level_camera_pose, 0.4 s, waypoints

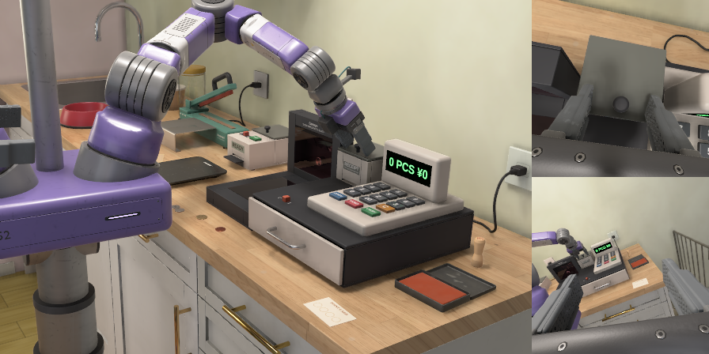R -301 227 811, 89 7 46, 44 18 -88, 94. L 210 423 1462, 50 80 32, 55 0 -84, 62. Camera 606, 1 33 95, 100 -2 0
R425557453589507546544518412094 L553606615550580532555500416062

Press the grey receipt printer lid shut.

L549592613548582532555500416094
